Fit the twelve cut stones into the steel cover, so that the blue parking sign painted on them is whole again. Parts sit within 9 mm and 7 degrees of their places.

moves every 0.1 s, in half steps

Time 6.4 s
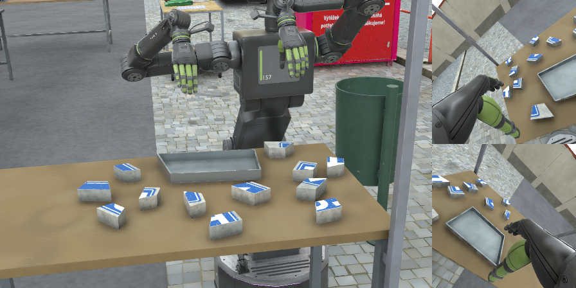C521 R475617674501600499519499402096t515488623i521606624m504606625r487607622l472604602e421614734 L555607676500600500481500598096t515512623i521394624m504394625r487393622l472396602e627558711

R503498501 L503498501
hold
Li501500500r500511501l500502501
Li502500500m501500500r500542494l502524507
Lm502500500r502564467l506554496
Li502500500r503552448l507562468
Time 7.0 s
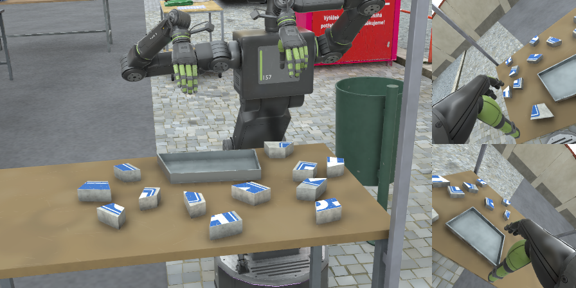C521 R475617674501600499519499402096t515488623i521606624m504606625r487607622l472604602e421614733 L555607676500600500481500598096t515512623i523395624m505394625r488436615l474421609e627558711

Lr502524454l504539454
Lr501504475l502512462
hold
Lr500500498
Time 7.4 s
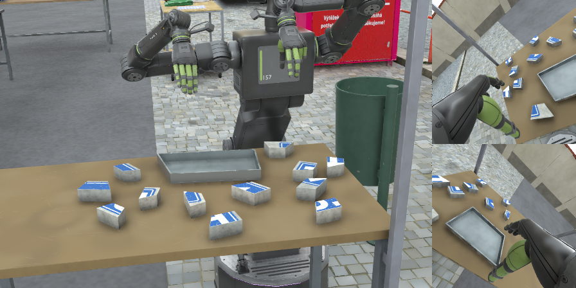C521 R475617674501600499519499402096t515488623i521606624m504606625r487607622l472604602e421614733 L555607676500600500481500598096t515512623i524395624m506394625r490460568l479461562e627558711

Lr500500498l500500498
Ri501500500r500489501l500498501
Ri502500500m501500500r500458494l502476507
Rm502500500r502436467l506446496
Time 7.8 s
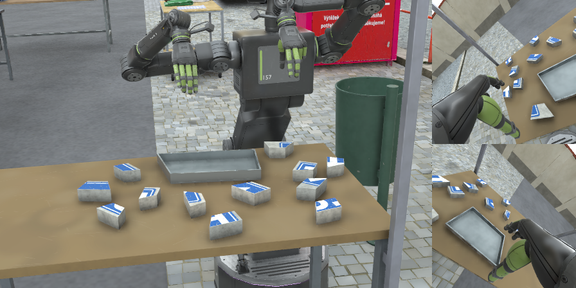C521 R475617674501600499519499402096t515488623i522605624m504606625r487579621l473590608e421614733 L555607676500600500481500598096t515512623i524395624m506394625r490460566l478461560e627558711

Rm502500500r503448447l507438468
Ri501500500r502475456l504461454
Rl502488462
hold
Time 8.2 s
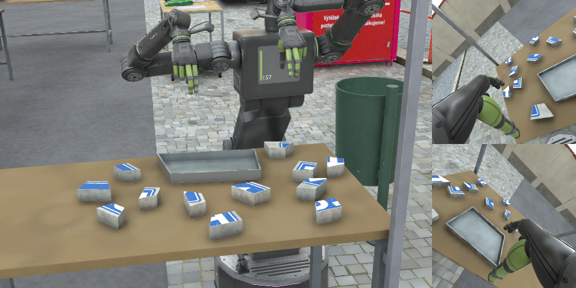C521 R475617674501600499519499402096t515488623i524605624m506606625r490539571l478539563e421614733 L555607676500600500481500598096t515512623i524395624m506394625r490460566l478461560e627558711

Rr500501495l501500494
Rr500500498l500500498 B500498500
Rr500500498 B501493501
Rr500500498 B501485503
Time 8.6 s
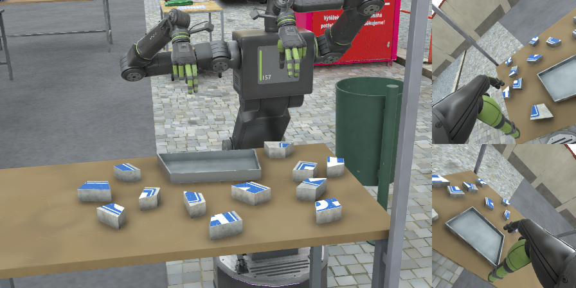C521 R474617674500600499519499402096t515488623i524605624m506606625r490539568l478539560e420614733 L554607676499600499481500598096t515512623i524395624m506394625r490460566l478461560e626558710

Rr500500498 B502477505
B503470506
Rr500501499 B503464507
B503458509
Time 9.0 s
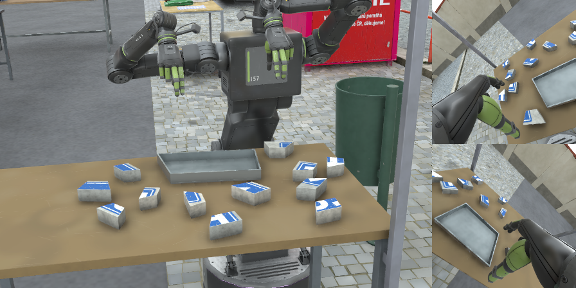C521 R462617668501600499521499402096t515488623i524605624m506606625r490540566l478539560e409614728 L542607672500600500479500598096t515512623i524395624m506394625r490460566l478461560e615558708

B504453510
B505449511
B505446511
B505443511
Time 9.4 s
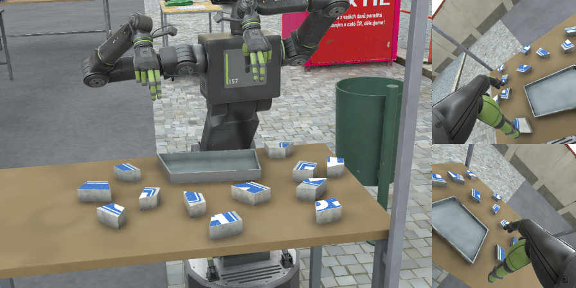C521 R444617659501600499525499403096t515488623i524605624m506606625r490540566l478539560e389614717 L523607665500600500476500597096t515512623i524395624m506394625r490460566l478461560e596558704

B505441512
B506440512
B506441512
B505442512
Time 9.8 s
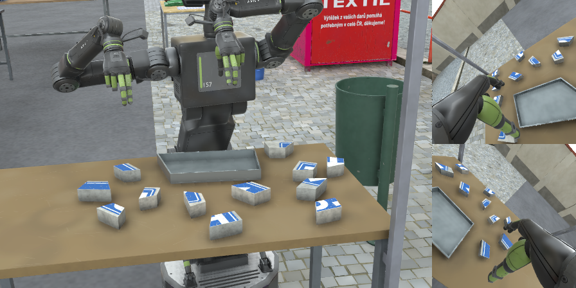C521 R423617648501600500528499404096t515488623i524605624m506606625r490540566l478539560e367614704 L502607657500600500472500596096t515512623i524395624m506394625r490460566l478461560e574558698

B505444512
B505447511
B504451510
B504456509
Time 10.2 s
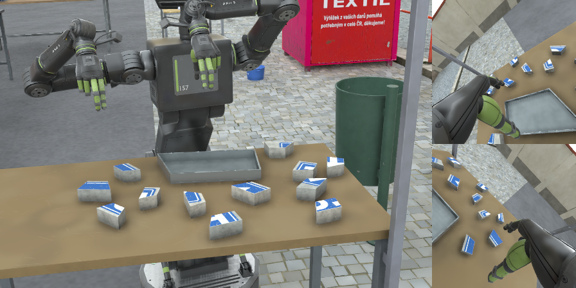C521 R405617637501600500531499405096t515488623i524605624m506606625r490540566l478539560e346614691 L484607649500600500469500595096t515512623i524395624m506394625r490460566l478461560e554558693

B503461508
B503467506
B502474505
B502482504
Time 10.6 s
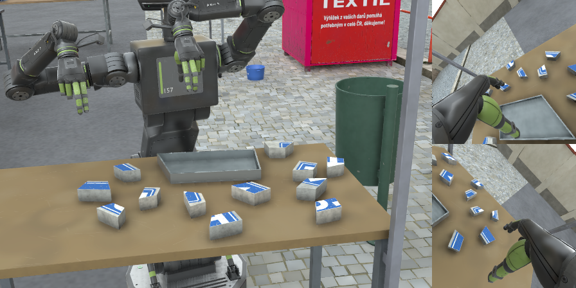C521 R395617631501600500533499406096t515488623i524605624m506606625r490540566l478539560e334613682 L473607644500600500467500594096t515512623i524395624m506394625r490460566l478461560e542558689

B501489503
hold
hold
hold
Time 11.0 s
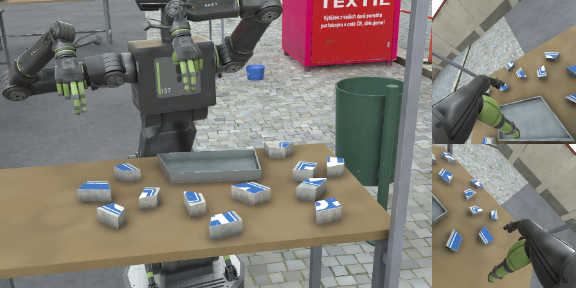C521 R394617630501600499533499406096t515488623i524605624m506606625r490540566l478539560e332613681 L473607644500600500467500594096t515512623i524395624m506394625r490460566l478461560e539558688

hold
hold
hold
hold
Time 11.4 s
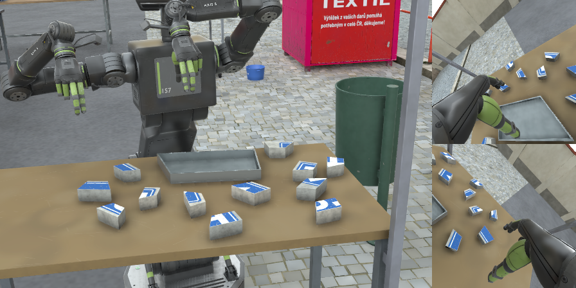C521 R394617630501600500533499406096t515488623i524605624m506606625r490540566l478539560e332614681 L472607643500600500467500594096t515512623i524395624m506394625r490460566l478461560e539558688

L503498503
hold
hold
hold
hold
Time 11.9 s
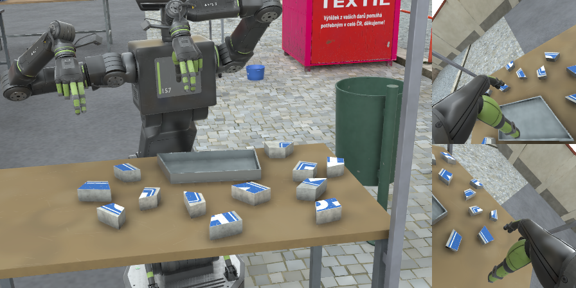C521 R394617630501600500533499406096t515488623i524605624m506606625r490540566l478539560e332614681 L472607644500600500467500594096t515512623i524395624m506394625r490460566l478461560e539558688

R500500500
R497500497501500497500
R494502496503498497500
R494504494503498497500e501514502
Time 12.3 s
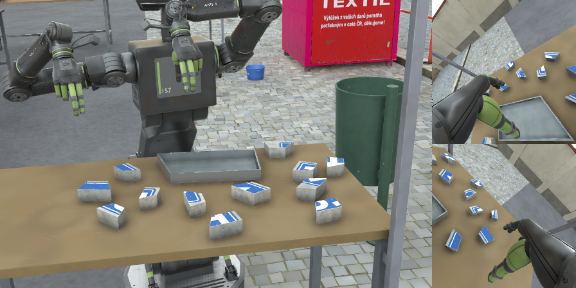C521 R393618629502600501534500406096t515488623i524605624m506606625r490540566l478539560e331615682 L472607644500600500467500594096t515512623i524395624m506394625r490460566l478461560e539558688

R493506492503496495500e503518501
R492508490502496493500e504522501
R494510487504496492500e503524501
R493512485504494492500e504528499
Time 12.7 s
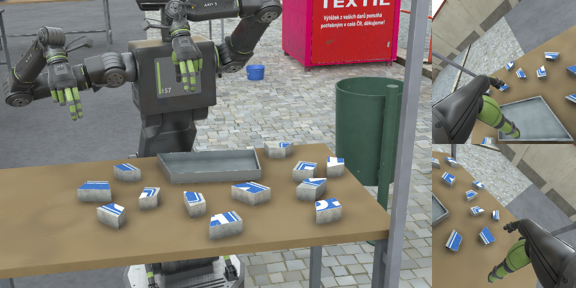C521 R391620626508600504537501407096t515488623i524605624m506606625r490540566l478539560e332619682 L472607644500600500467500594096t515512623i524395624m506394625r490460566l478461560e539558688

R494514481503492491500e507530496
R496520480505490490500e507536496
R501522478505488490500e509536490
R504524475503488489500e511538490
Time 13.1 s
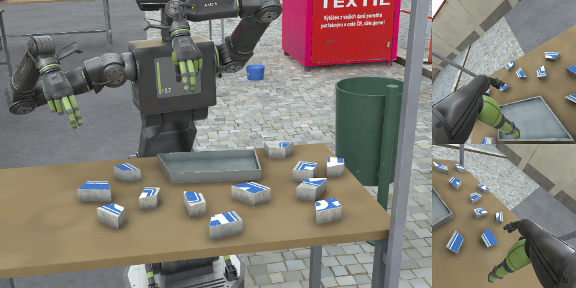C521 R391625622515599508545501410096t515488623i524605624m506606625r490540566l478539560e333626680 L472607644500600500467500594096t515512623i524395624m506394625r490460566l478461560e539558688

R510524473503486489500e514538485
R518526473503482489500e520538477
R526526470503480489500e522536472
R532528468501478489500e528538465
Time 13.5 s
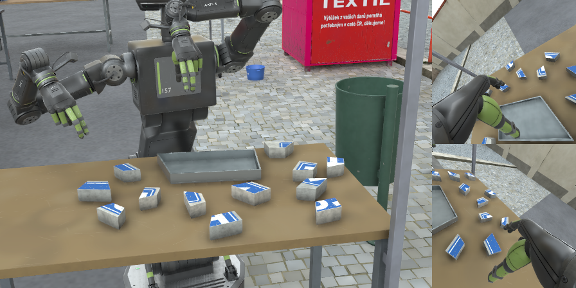C521 R395631615522597513556498417096t515488623i524605624m506606625r490540566l478539560e337633675 L472607644500600499467500594096t515512623i524395624m506394625r490460566l478461560e539557688

R540528468501476489500e532536462
R548526467499476490500e533530459
R554522467497474492500e535522454
R561520469496472495500e539518451
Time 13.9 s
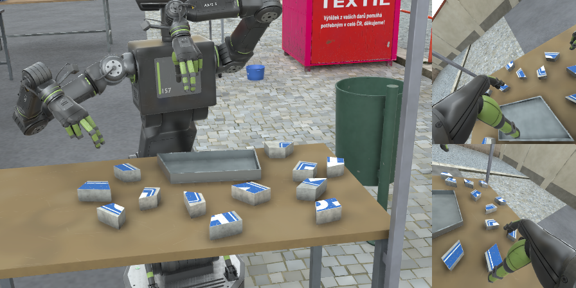C521 R406637607525595517571494430096t515488623i524605624m506606625r490540566l478539560e344639666 L472607643500600500467500594096t515512623i524395624m506394625r490460566l478461560e539558688

R566516470494472496500e539510451
R569512473493470498500e539504451
R570508475492470501500e540498451
R570506476490472501500e539492453
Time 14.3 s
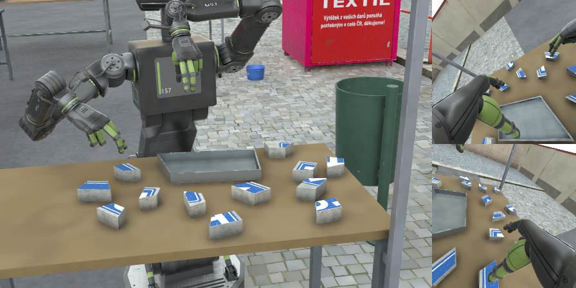C521 R420640601522596518585490448096t515488623i524605624m506606625r490540566l478539560e353640655 L472607643500600500467500594096t515512623i524395624m506394625r490460566l478461560e539557688

R569504479489474504500e538486456
R564500483489474506500e537482458
R560498484487474506500e535478461
R556496485488476508500e532474464
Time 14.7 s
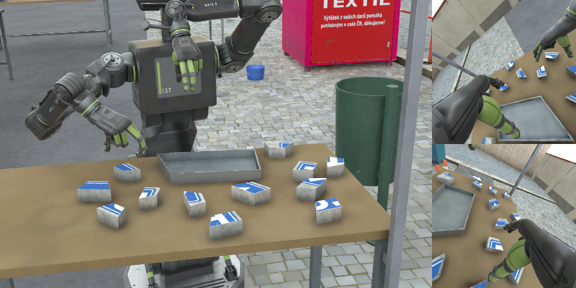C521 R434640596514598513594491467096t515488623i524605624m506606625r490540566l478539560e362636645 L472607643500600500467500594096t515512623i524395624m506394625r490460566l478461560e539557688

R551494487488480508500e531470466
R543492490488482508500e527470472
R537494492488484508500e525470475
R533494491490486508500e523476480
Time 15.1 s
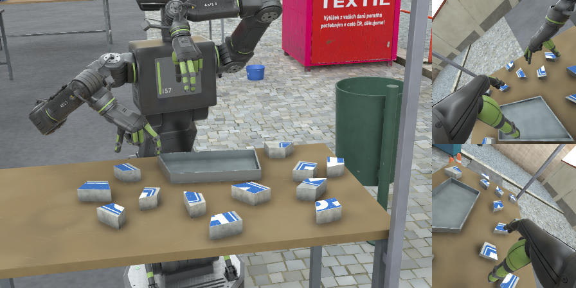C521 R442640593506600506598495480096t515488623i524605624m506606625r490540566l478539560e368629639 L472607643500600500467500594096t515512623i524395624m506394625r490460566l478461560e539557688

R527494493492488507500e521478482
R521494495492490507500e516480486
R518494496494492506500e511480490
R512494498495494504500e511484490
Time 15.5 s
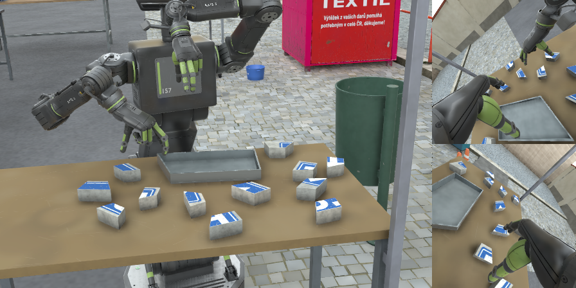C521 R447639591501600502599499488096t515488623i524605624m506606625r490540566l478539560e372624635 L472607643500600500467500594096t515512623i524395624m506394625r490460566l478461560e539557688

R508494499497496503500e507494496
Re505494496
R501496502498500501500
hold
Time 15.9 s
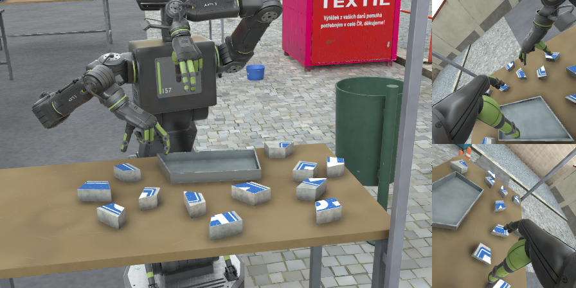C521 R447638591500600500599500489096t515488623i524605624m506606625r490540566l478539560e372623635 L472607643500600500467500594096t515512623i524395624m506394625r490460566l478461560e539557688

R501498504
hold
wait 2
R502496506
hold
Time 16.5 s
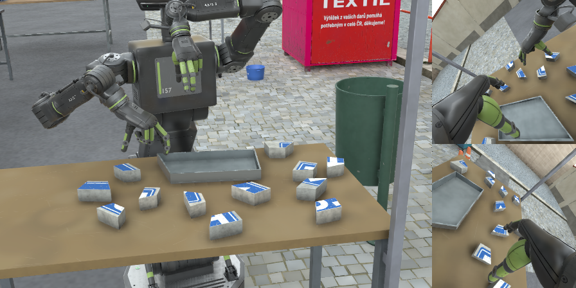C521 R447638591500600500599500489096t515488623i524605624m506606625r490540566l478539560e372623635 L472607643500600500467500594096t515512623i524395624m506394625r490460566l478461560e539557688

R501496504
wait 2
R501506504t500510501i500486501m500489500 L507504502500504500500t500490501i500514501m500511500
R501518504t500512501i500485501m500488500 L515512501500510500500t500488501i500515501m500512500
R501538504t500513501i500487500m500488500 L535524499500524500500t500487501m500512500
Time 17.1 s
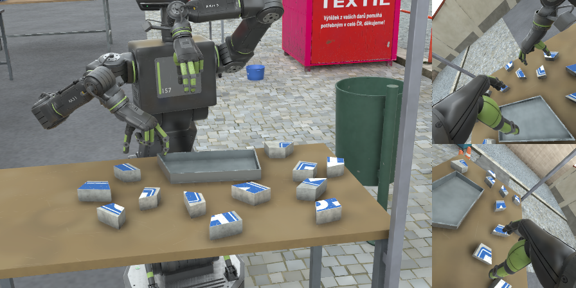C521 R447640591500600500599500489085t515496624i524594626m506598625r490540566l478539560e372624635 L473608643500600500470500595085t515504624i524406626m506402625r490460566l478461560e541559688

R503556501t500512500i500491500m500488500 L558532495500540500500t500495500m500505500
R503568503t500506500i500495500m500490500 L579536490501556502500m500501500
R503568503t500505500i500496500m500495500 L593536488501568502500t500492500i500504500m500504500r500499499l501500499
R501554504t500503500i500499500 L599538488500572500500t500498500i499500500m500503500r500499500l501500500
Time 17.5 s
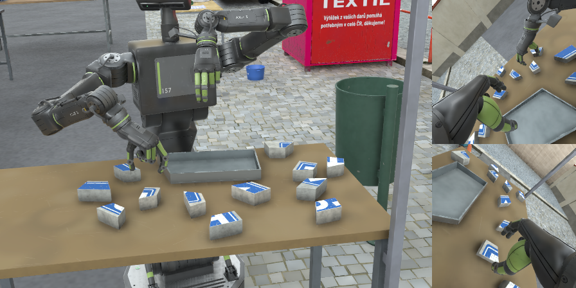C521 R448654591500600500599500489065t515506624i524586625m506586625r490540566l478539560e370630638 L489616641499600500509500600074t515498624i524410625m506407625r490460566l478461560e563574694

R499540503t500512500i500494500m500496499r500500498l501500498 L599540488500572500500t500492500i500503500m500504500r500500499l500500499e596592565
R499520503t500504500i500498500m500497500r500499500l501500500 L595540489500572500500t500502500i500498500m501500500r500500501l500500501
R499506503t500501500i501500500m500499500r500500501 L595540487498572501500l500501500
Rt500496500i500502500r500500501l500500501 L597544487498572501500m500499500l501500500e539592533
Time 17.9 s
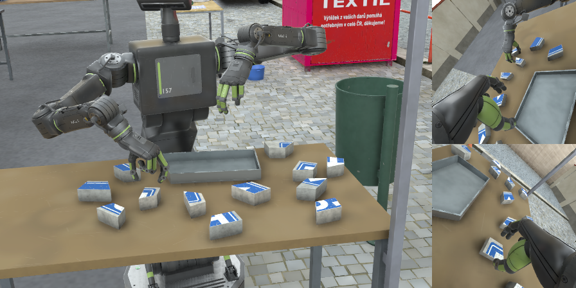C521 R448660591500600500599500489056t515512624i524583625m506584625r490540566l479539559e369632639 L510625638499600500558500582070t515495624i524411625m507410625r490460566l479461560e580593706

L599550486500572500500
L599554486499574498500
L599554486497576499500
L599556486498576501500
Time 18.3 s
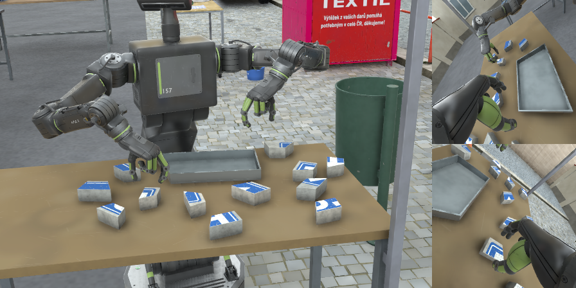C521 R448660591500600500599500489059t515510624i524584625m506585625r490540566l479539560e369632639 L532636634499600500591500541072t515496624i524410625m506410625r490460566l479461560e583607708

L597560487500574500500
L596564485499574498500e469514445
L594564485499572498500e459506434
L584562487499564498500e452508432
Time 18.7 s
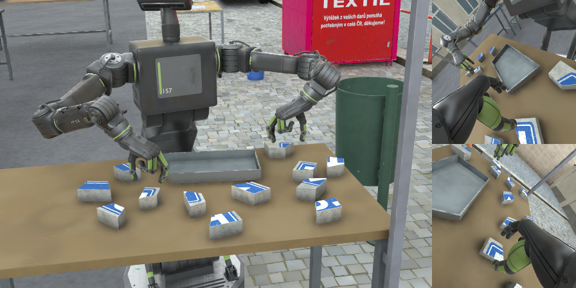C521 R448660591500600500599500489059t515510624i524584625m506585625r490540566l479539560e369632639 L553650631499600500599501488072t515496624i524410625m506410625r490460566l479461560e577612697

L568558490499552496500
L545540496499536496500
L523518499499520496500
hold
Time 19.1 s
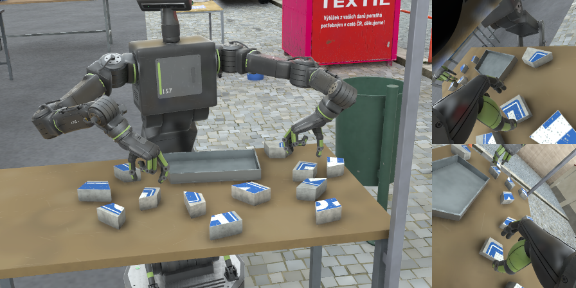C521 R448660591500600500599500489060t515510624i524584625m506585625r490540566l479539560e369632639 L563660629499600500592501462072t515496624i524410625m506410625r490460566l479461560e570614688

L501498502
hold
hold
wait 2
L499496503
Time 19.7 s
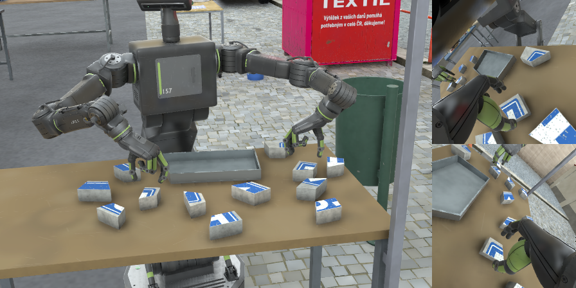C521 R448660591500600500599500489060t515510624i524584625m506585625r490540566l479539560e369632639 L563660629500600500592500461072t515496624i524410625m506410625r490460566l479461560e570614688

R498498501
hold
hold
hold
R501504502
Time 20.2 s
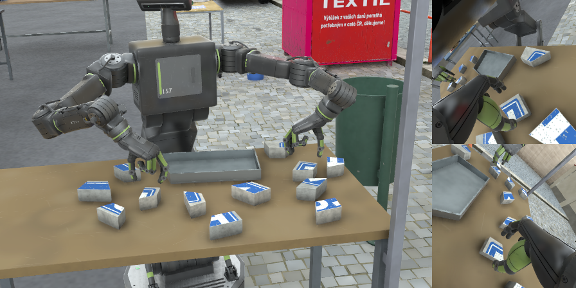C521 R447660591500600500599500489060t515510624i524584625m506585625r490540566l479539560e369632639 L563660629500600500592500461072t515496624i524410625m506410625r490460566l479461560e570614688

R503512501
R503528501
R503538501
R503540501
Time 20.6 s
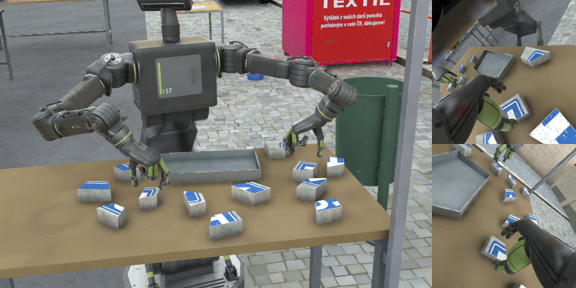C521 R448666591500600500599500488060t515510624i524584625m506585625r490540566l479539560e369635640 L563660629500600500592500461072t515496624i524410625m506410625r490460566l479461560e570614688

R501532502t500506500i500494500m500494500
R501520502t500512500i500488500m500488500
R499508503t500512500i500488500m500488500
R501502502t500510500i500495500m500489500
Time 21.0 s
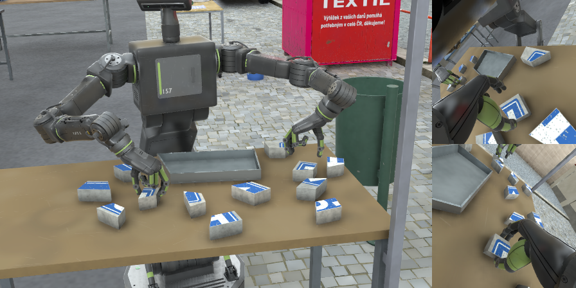C521 R448671591500600500599500488043t515517625i524575626m506576625r490540566l479539560e369637640 L563660629500600500592500461072t515496624i524410625m506410625r490460566l479461560e570614688

Rt501505499m500499499l500500499
Rt501517497i499494499m500496498r500500497l500500497
R499500503t502527493i499489497m500491496l501500497 L499498503
Ri499487497m500489496r500500497
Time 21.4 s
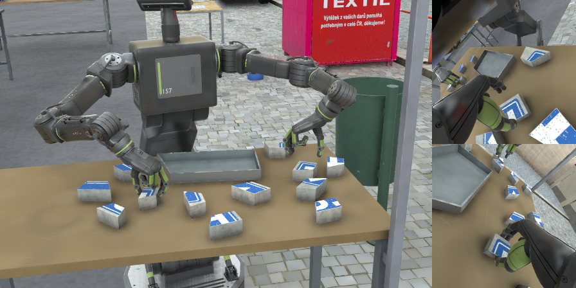C521 R448671591500600500599500488041t515519624i524575626m506575625r490540564l479539557e369637640 L563660629500600500592500461072t515496624i524410625m506410625r490460566l479461560e570614688

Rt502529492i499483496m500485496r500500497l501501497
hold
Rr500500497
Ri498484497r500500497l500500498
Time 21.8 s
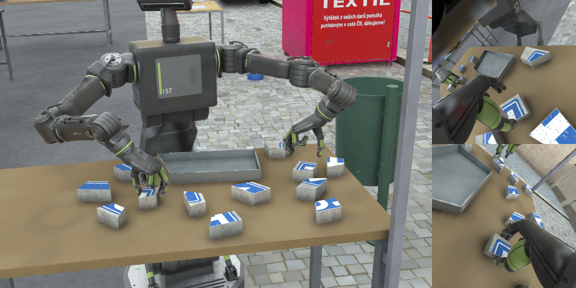C521 R448671591500600500599500488040t515519624i524574625m507575625r490540561l479540555e369637640 L563660629500600500592500461072t515496624i524410625m506410625r490460566l479461560e570614688

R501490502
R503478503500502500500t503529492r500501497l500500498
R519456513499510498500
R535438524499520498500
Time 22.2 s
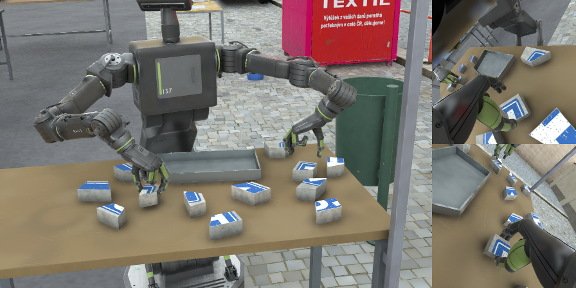C521 R450667592500600500599500485040t515519624i524574626m507574625r490541558l479540552e369636640 L563660629500600500592500461072t515496624i524410625m506410625r490460566l479461560e570614688

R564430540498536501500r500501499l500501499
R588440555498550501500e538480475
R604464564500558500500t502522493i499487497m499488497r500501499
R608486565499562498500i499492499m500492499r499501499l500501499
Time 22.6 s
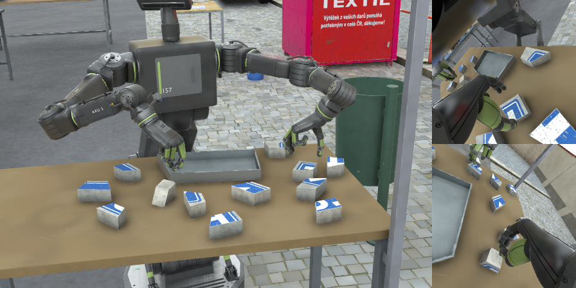C521 R467655602500600500589500454000t517547617i522558622m506560621r490542557l478541552e377632635 L563660629500600500592500461072t515496624i524410625m506410625r490460566l479461560e570613688

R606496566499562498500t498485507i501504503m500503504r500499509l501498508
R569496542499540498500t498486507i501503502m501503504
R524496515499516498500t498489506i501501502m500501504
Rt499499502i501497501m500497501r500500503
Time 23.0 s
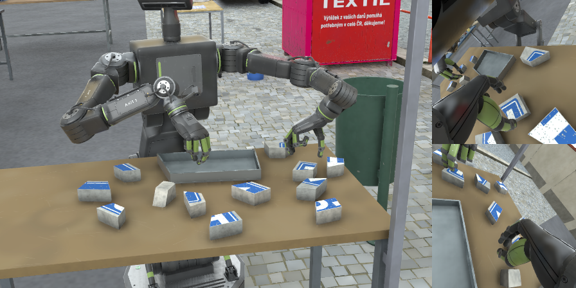C521 R482655611500600500571500430010t515535624i523560625m506560625r490540565l479539559e392634631 L564660629500600500592500461072t515496624i524410625m506410625r490460566l479461560e570613688

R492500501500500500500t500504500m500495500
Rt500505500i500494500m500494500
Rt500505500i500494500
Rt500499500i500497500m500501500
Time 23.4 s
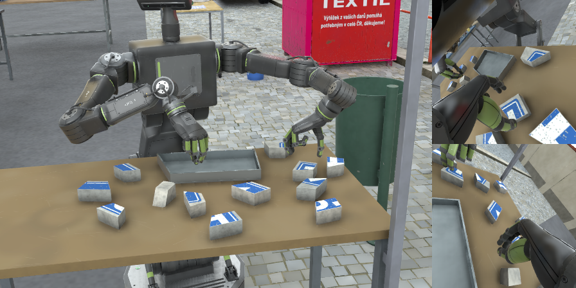C521 R481655611500600500571500430000t515539624i524554626m506554626r490540566l479539559e391634631 L563660629500600500592500461072t515496624i524410625m506410625r490460566l479461560e570613688

R496498499t500483500i500517500m500517500
R493498498500498500500t500471500i501527500m500524500
R477498489500490500500i500522500m500523500
R459498478500482500500i499515499m500515500
